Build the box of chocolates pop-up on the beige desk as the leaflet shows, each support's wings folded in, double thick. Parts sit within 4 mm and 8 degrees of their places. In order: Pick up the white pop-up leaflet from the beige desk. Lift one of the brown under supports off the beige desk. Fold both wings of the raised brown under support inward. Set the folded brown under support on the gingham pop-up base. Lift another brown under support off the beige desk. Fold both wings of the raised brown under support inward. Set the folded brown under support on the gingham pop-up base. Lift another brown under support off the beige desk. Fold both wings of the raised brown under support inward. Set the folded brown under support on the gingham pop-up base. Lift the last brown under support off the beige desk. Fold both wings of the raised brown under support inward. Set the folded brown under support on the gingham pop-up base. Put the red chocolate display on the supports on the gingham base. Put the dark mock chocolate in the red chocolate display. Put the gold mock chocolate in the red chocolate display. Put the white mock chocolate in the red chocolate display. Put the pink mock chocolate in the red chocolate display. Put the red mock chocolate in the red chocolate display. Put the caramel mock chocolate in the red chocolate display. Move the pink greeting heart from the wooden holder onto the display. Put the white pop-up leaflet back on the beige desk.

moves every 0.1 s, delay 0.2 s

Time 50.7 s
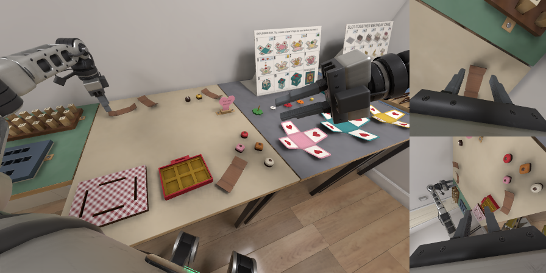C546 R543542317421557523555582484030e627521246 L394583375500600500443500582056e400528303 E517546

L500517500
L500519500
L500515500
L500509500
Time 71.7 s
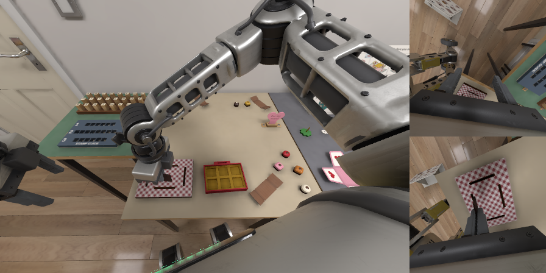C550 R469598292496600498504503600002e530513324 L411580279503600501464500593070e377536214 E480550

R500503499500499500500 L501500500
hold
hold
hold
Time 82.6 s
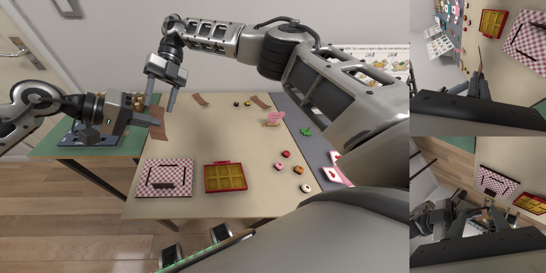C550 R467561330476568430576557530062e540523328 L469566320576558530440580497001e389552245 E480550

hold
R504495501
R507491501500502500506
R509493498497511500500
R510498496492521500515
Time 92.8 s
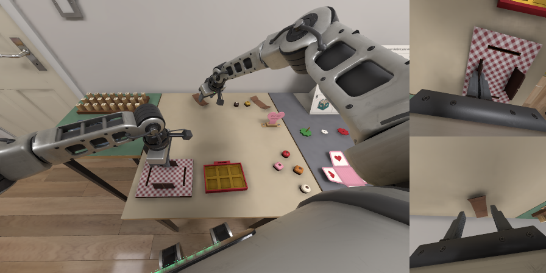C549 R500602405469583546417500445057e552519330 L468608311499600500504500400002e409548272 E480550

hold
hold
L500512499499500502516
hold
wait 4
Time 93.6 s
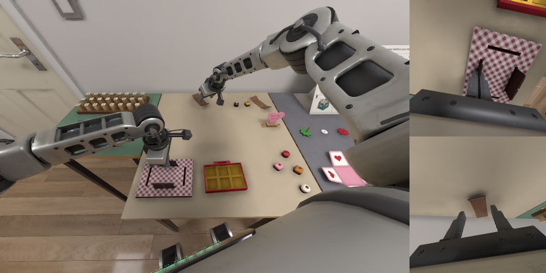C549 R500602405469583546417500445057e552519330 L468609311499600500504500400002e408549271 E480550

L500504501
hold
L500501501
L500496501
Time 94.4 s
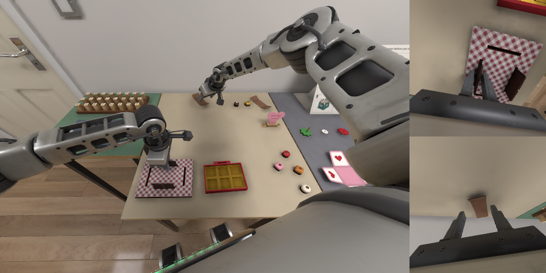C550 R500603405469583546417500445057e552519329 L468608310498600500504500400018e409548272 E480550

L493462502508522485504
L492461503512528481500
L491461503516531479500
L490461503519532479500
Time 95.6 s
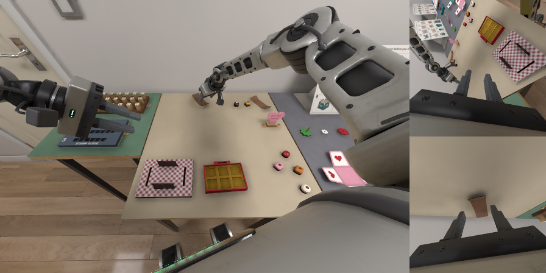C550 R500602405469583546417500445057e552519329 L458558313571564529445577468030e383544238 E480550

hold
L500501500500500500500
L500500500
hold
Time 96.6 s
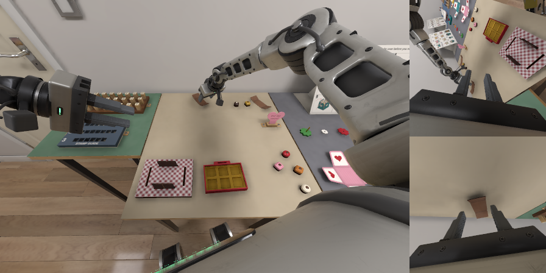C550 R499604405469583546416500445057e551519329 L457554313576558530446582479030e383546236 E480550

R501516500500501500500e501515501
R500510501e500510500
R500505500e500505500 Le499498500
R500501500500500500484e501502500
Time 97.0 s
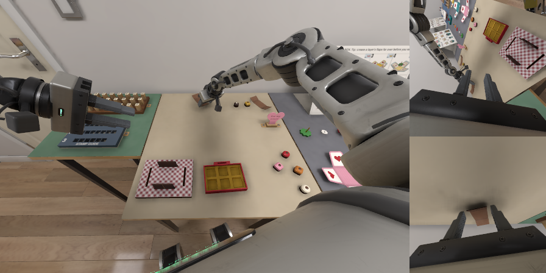C550 R499611405470583547416500446057e551526330 L457555313576558530446582479030e383545236 E480550

hold
hold
hold
R500500500
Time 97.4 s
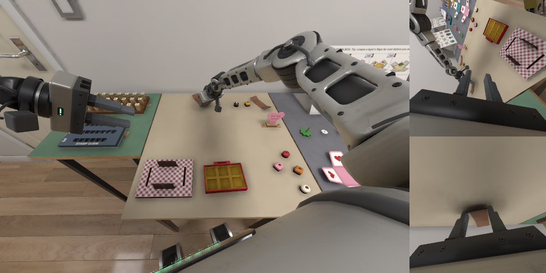C550 R499611405470583547416500446043e551527330 L457554313576558530446582479030e382545236 E480550

R500496500
R500490500
R500480500e509489500
R499473500e515489499
R499470499500498499500e517489498
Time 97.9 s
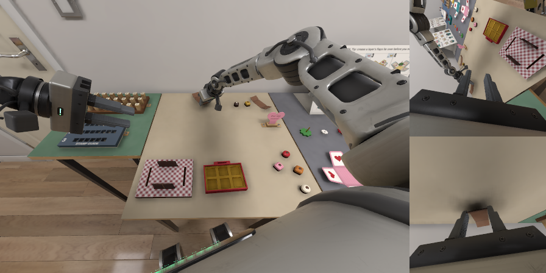C550 R499608405470583547416500446043e552526330 L457554313576558530446582479030e382545236 E480550

R498469496500496498500e516490499
R495473489499488495500e513493500
R491478482498479491500e509494499
R487484473497469488500e505495499
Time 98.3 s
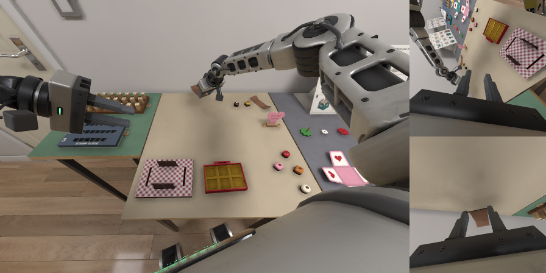C550 R498595404470584545419502442043e558521329 L457554313576558530446582479030e382545236 E480550

R484486468496463488500
R484487466496460489500 L500500500
R484488466497458491500
R484488466497458494500
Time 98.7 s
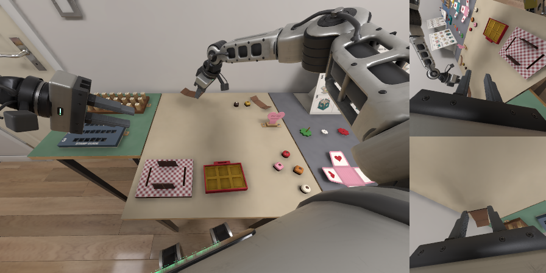C550 R493588392467591527455510411043e561518329 L457554313576558530446582479030e382545236 E480550

R484487465497458496500
R484486465498458499500
R484487465498457501500
R484487466497457504500
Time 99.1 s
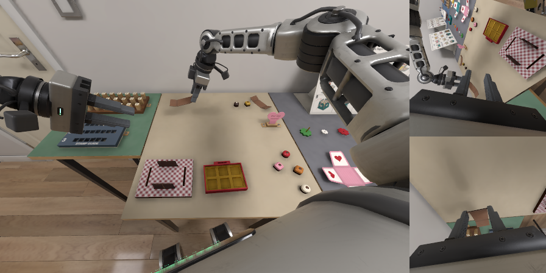C550 R486582376466594502517508402043e559519329 L457554313576558530446582479030e382545236 E480550

R484486466497458506500
R485485466497459508500e487501500
R485485466497459511500
R484485466497460513500
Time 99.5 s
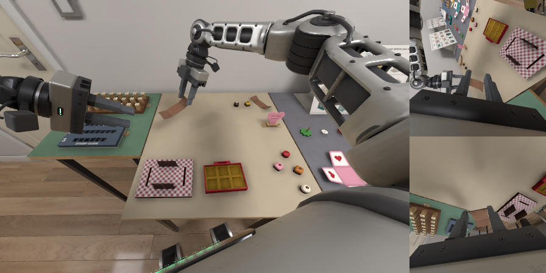C550 R479575359467591473576509436043e554520329 L457554313576558530446582479030e382545236 E480550

R485485466497461515500
R485484466497462518500
R485485466496463520500e484505499 L501501500
R486485468496465521500e483504499 L506504503
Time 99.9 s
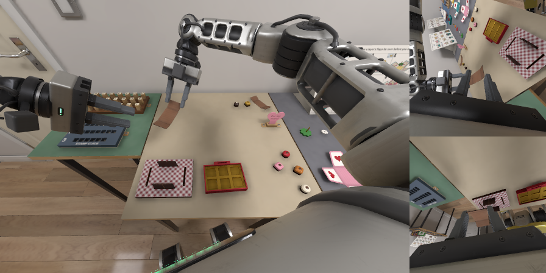C550 R474570346470583453595524481043e549522329 L457555313576558530446582479030e382545236 E480550

R487485471496469520500 L512507505
R490489478496477516500 L515508506
R494493485497486511500 L514508505
R497497493499493506500 L508505503499500499500
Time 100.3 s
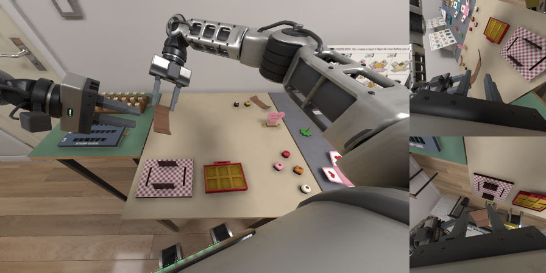C550 R468563333475571434583551524043e542525329 L460556314576558530446582479030e383546238 E480550

L503502501
hold
hold
hold
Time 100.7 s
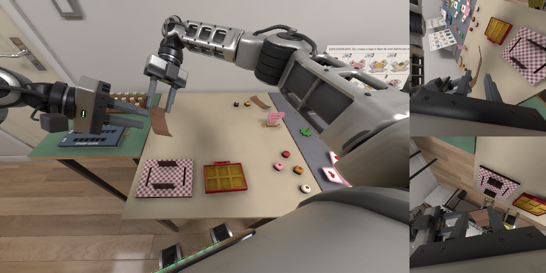C550 R467562330476568431576557530043e540526328 L463558316576557530447582478030e385547241 E480550

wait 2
L504505502
L509510504
L514512506500499500500
L515512507500499500500
L514511505
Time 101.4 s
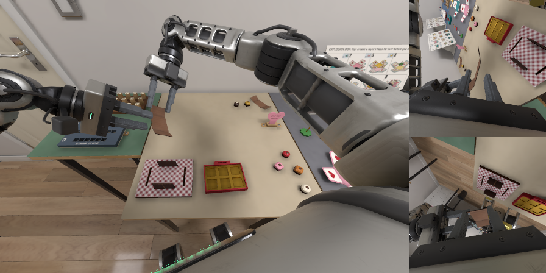C550 R467562330476568431576557530043e540526328 L466561317576557530447582478030e385548242 E480550

L511508504
L506504502
L502502501500500500470
hold
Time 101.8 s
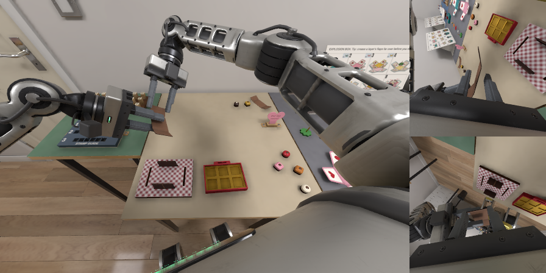C550 R467562330476568431576557530043e540526328 L471565319576557530447582478030e388551245 E480550

hold
hold
R500499500500500500519
hold
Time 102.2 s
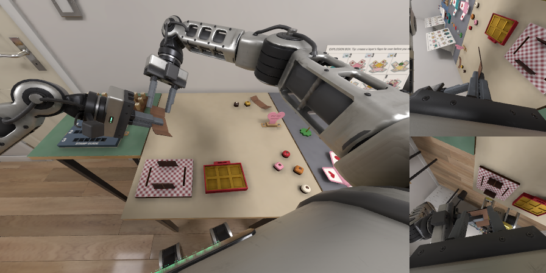C550 R467562330476568431576557530043e540526328 L471565319576557530447582478001e388551246 E480550

hold
hold
R501500500
R504495501
R507491502499502500506
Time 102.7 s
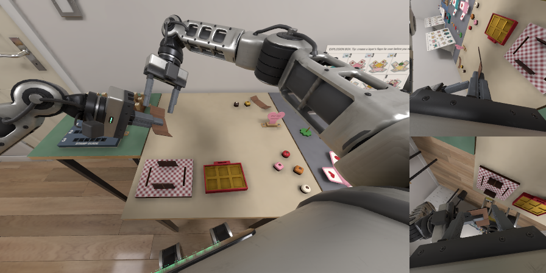C550 R467562330476568431576557530062e540526328 L471565319576557530447582478001e388551246 E480550

R509492500495511499500
R510497498491521498509
R509503496486529497500
R508507495481533497509e554513496
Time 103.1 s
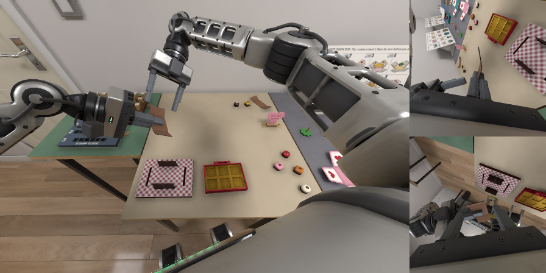C550 R470559330469565431580557519077e545526329 L471565319576557530447582478001e388551246 E480550

R508509494477534497500e553516492
R509509494475533498509e551517488
R509508494472531499500e546518485
R509507495470529500510e542519482
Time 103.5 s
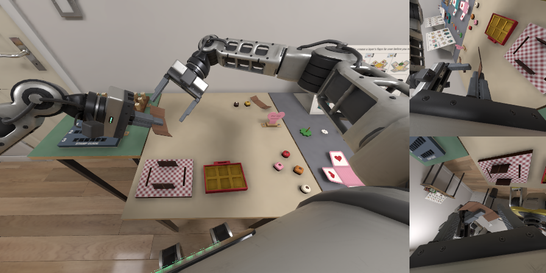C550 R474562328439548436578550463095e567532328 L471565319576557530447582478001e388551246 E480550

R509508496469527501500
R509509496469524503505
R504513493472519503500
R496516490478513503500
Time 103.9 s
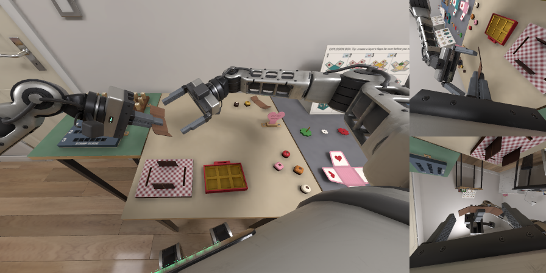C550 R478565326415523452552521418110e586540321 L471565319576557530447582478001e388551246 E480550

R483514486488507502500
R473510484 L500500500
R473502487
R480497491
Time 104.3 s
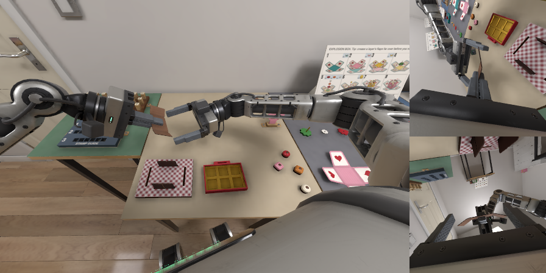C550 R474571321408509463537498407110e591548316 L471565319576557530447582478001e388551246 E480550

R490496496
hold
hold
R500500500
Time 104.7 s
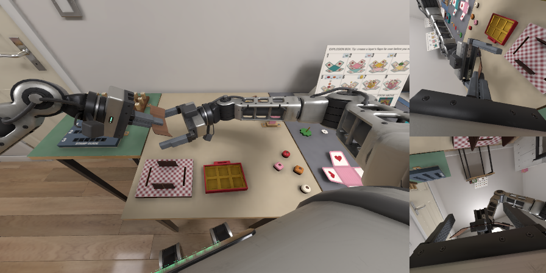C550 R467570318408509463537499407110e585550318 L471565319576557530447582478001e388551246 E480550

R500499500
R504492502
R508485503500500500488
R509482503e508486500
R507481503500500500482e508486500
R505481502e506489500
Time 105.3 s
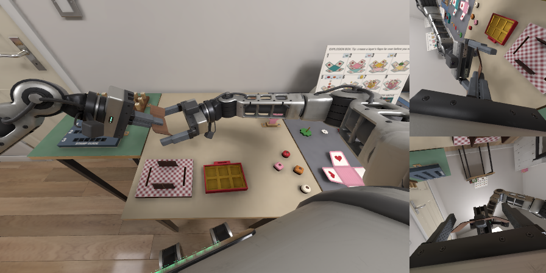C550 R469567318408509463537499407098e587548318 L471565319576557530447582478001e388551246 E480550

R504483502500500500482e505491500
R502487501e502492501
R501491500500500501490
R500495500
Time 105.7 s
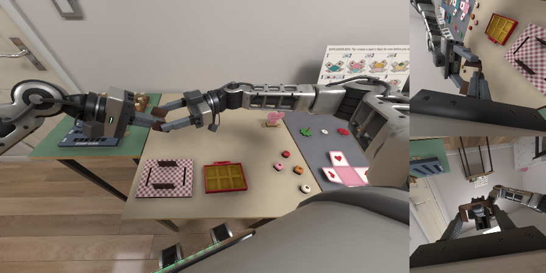C550 R471560319408509463537499407062e590543318 L471565319576557530447582478001e388551246 E480550

R499498500500500500500 L500500500500500500533
hold
hold
hold
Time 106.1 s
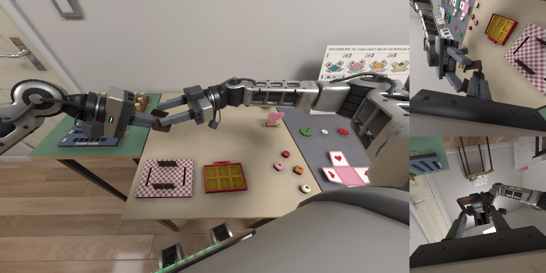C550 R471557319408509463537499407052e590542319 L471565319576557530447582478030e388551246 E480550

L501499500
L504494502
R500500500500500500490 L507489503
R501501501500500500490 L506491502
R501501501500500500490
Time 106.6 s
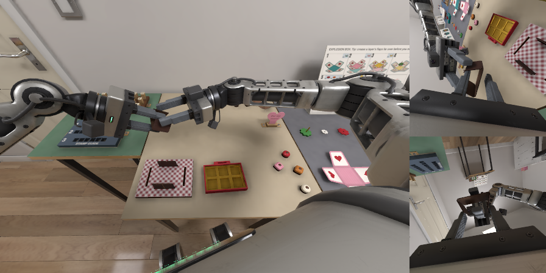C550 R471557319408509463537499407052e590542319 L472564319576557530447582478034e389551247 E480550

R501501500500500500490 L500499500
R500501500500500500497
R500500500
R500500500
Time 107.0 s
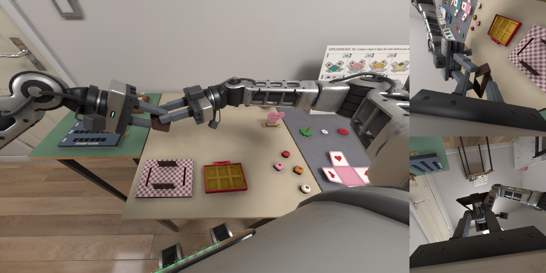C550 R471557320408509463537499407032e590542319 L474562320576557530447582478034e389550248 E480550

L500500500500500500466
hold
hold
hold
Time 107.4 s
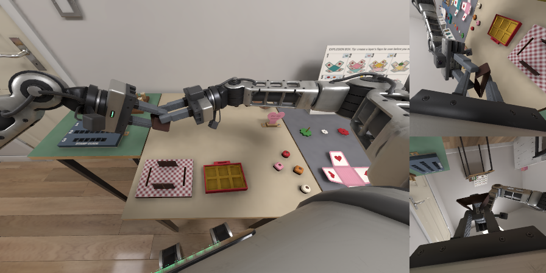C550 R471557320408509463537499407029e590542319 L473562320576557530447582478019e389550248 E480550

R501500500500500500521
R505499502
R510498504500500500521
R514498505
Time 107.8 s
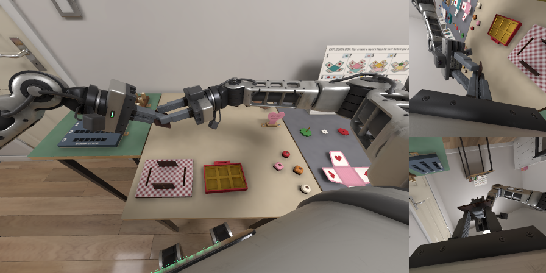C550 R471558319408509463537499407049e590542318 L473562320576557530447582478002e389550248 E480550

R514499505
R509500503
hold
hold
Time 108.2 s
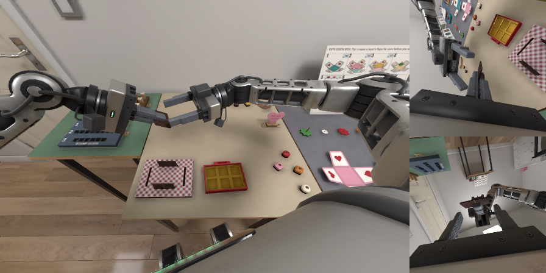C550 R477557321408509463537499407070e594541316 L473562320576557530447582478002e389550248 E480550

hold
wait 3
R508499504 L499502499504503503500
R518499508 L498505498509508507500
R532500514499501497500 L496508495515515513500
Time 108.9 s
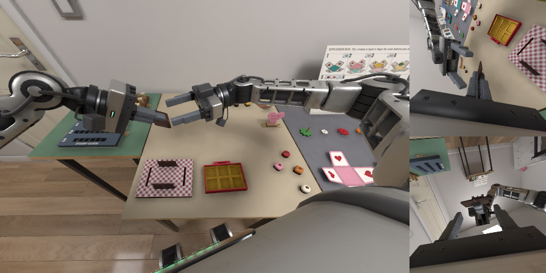C550 R477557322408509463537499407070e595541316 L473562320576557530447582478002e389550248 E480550

R543502520498502494497 L494510494521521517500
R548507528496505488500 L492512493524525520500
R548513533494507482500e519478486 L492513492524528521500
R548516536493510478500 L492513492523530520500
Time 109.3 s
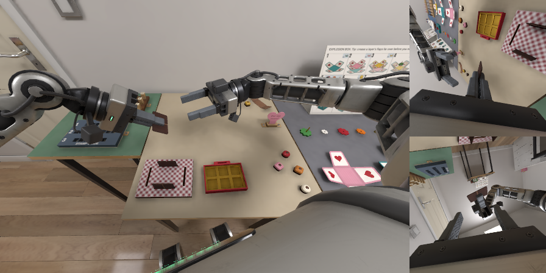C550 R490557328407512464536496407067e602538311 L472565318571565528431572507002e389549249 E480550

R548518537492512476500 L492513492521531520500
R548519537492513476500 L492513492520532520500
R548519538493514477496 L492513493520533519500
R548518538494516478500 L491513493518534518500
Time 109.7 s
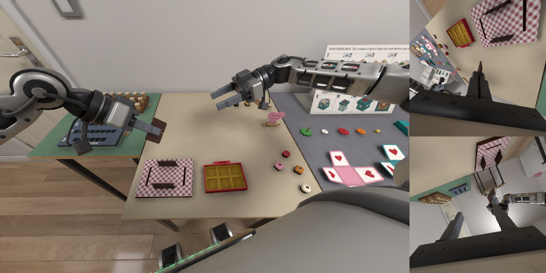C550 R511563344411538475518479404067e609530306 L468570315560577523429538558002e389547250 E480550

R549518538494517478497 L492513492516535518500
R549518538495518479500 L492512492515536517500e501492505
R549518538496519480500 L492512492514537516500
R550517538497520480500 L491512492513538516500
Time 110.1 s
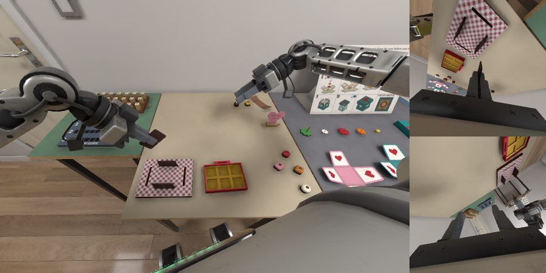C550 R531571361424564490487469406062e610527305 L465576311546587517462501593002e390545252 E480550

R550517538498520481497 L491512492511539516500
R550517538499521482500e490494510 L491512492509539515500
R550517539500522482500e488493511 L491512492508539514500
R549515539501522483500 L491512492506540514500
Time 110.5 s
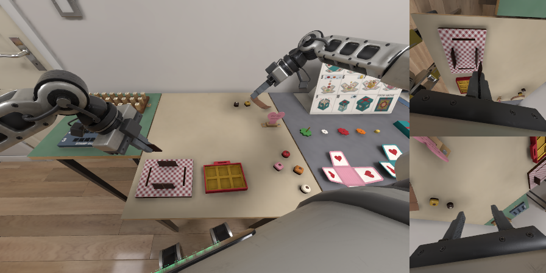C550 R553579378445583506452474417059e608526307 L461582308532594512520481596002e390542254 E480550

R548516537502521484500 L492512492504541513500
R540521531503518487500 L492511493503541512500
R530526523503514490497 L491512492502540512500
R517532513503508494500 L492514492500537511500
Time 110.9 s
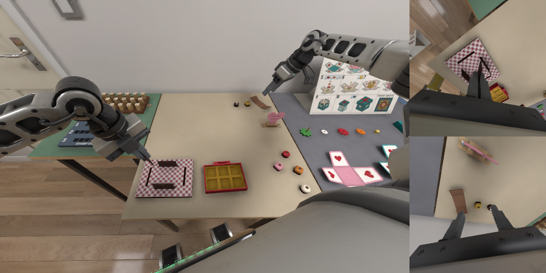C550 R574586395472594520423490437059e602525313 L457587304517598505574483565002e392541257 E480550

R506534506 L493517494499533509500
R500528502 L495523496498523506500
R498519501500500500500 L497527498499512503500
R499509500 L499524499500505501500
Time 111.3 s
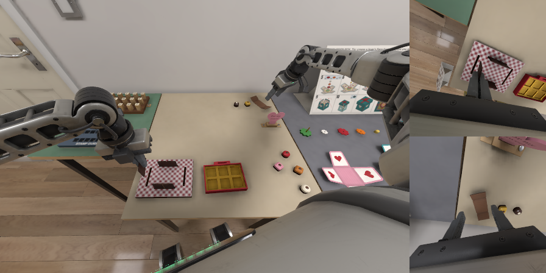C550 R583598401484595526414500448058e597529317 L454593301503600500599497515002e393540259 E480550

L500516499
L501508499
hold
R500500500
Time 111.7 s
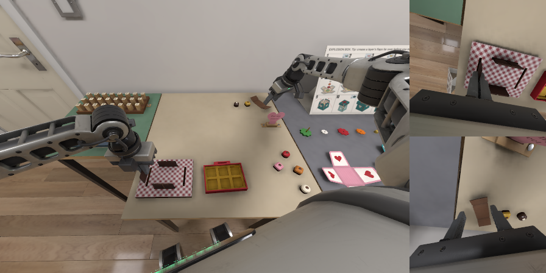C550 R583603401484595526414500449056e595532317 L453603300500600499600500504002e395544259 E480550

hold
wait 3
L500504501
L500508501
L500512500
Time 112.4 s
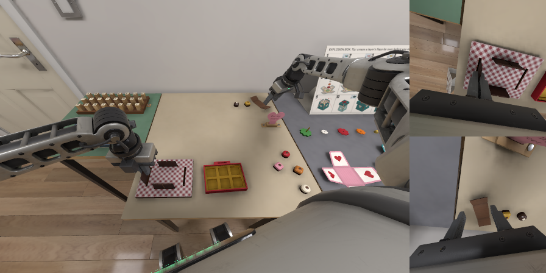C550 R583603401484595526414500448056e595532317 L454604300500600499600500504002e395544259 E480550

L500513499
L500511499
L500508500
hold
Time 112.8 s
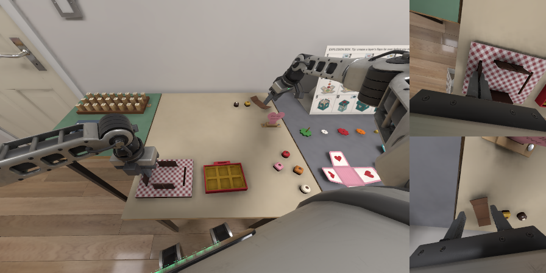C550 R583603401484595526414500448056e595532317 L453609300500600499600500504002e395547259 E480550

hold
hold
L500503501499500500516
hold
hold
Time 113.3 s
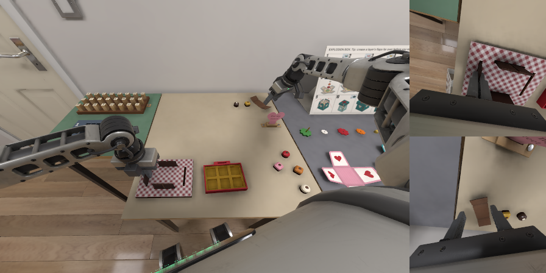C550 R583603401484595526414500448056e595532318 L453609300500600499600500504002e395547259 E480550

hold
L500496499
L500490500
L500480501501499499500
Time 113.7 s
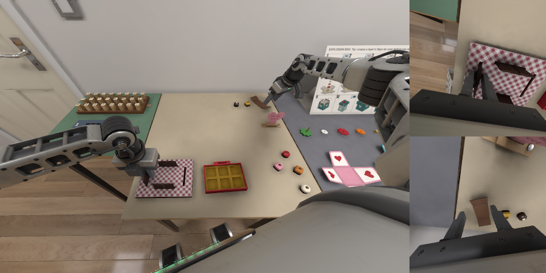C550 R583603401484595526414500448056e595532317 L453610301500600498600500504018e396547259 E480550

L501469502502499496500
L502458505503496490503
L503450510506493481500
L505444513508490471504
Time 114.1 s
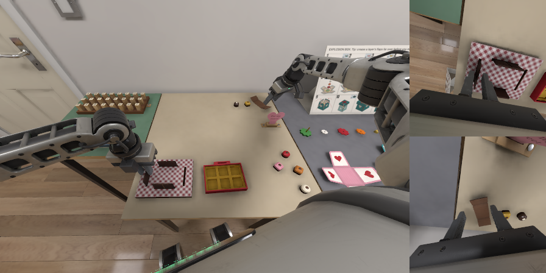C550 R583603401484595526414500448056e595532317 L454602301502600500600498505018e394544259 E480550

L506440516509488464500
L506438518508487461504
L505438519506488461500
L504447516505491466500
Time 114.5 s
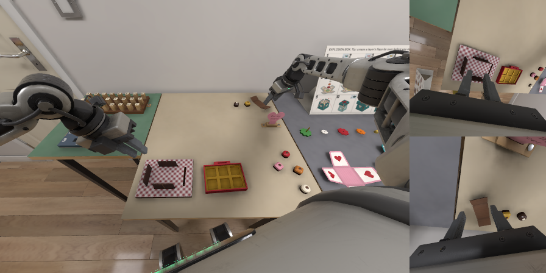C550 R583603401484595526414500448056e595532317 L456578306539591514590459516025e385540246 E480550

L502463511503494476500e496504487
L501479506501497486500e498501494
L501491503501499494500
hold
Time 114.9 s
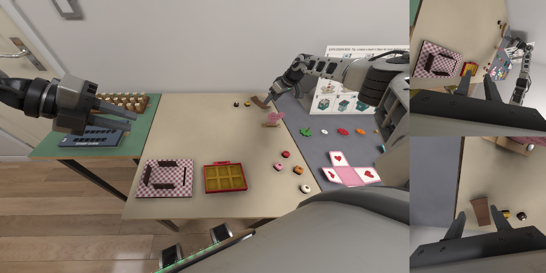C550 R583603401484595526414500448056e595532317 L457556312573562529558421521029e382542237 E480550

hold
hold
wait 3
R498505499
R496510498500501500500
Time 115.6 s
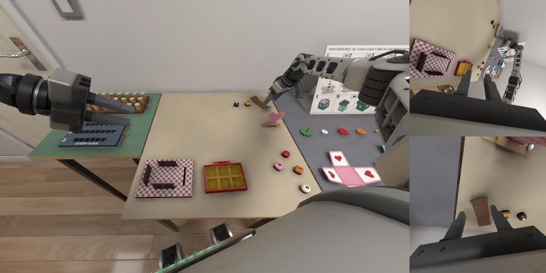C550 R583603401484595526414500448056e595532317 L457553313576558530554418521029e382542236 E480550

R496515498
R498518498
R499516499
R499510500
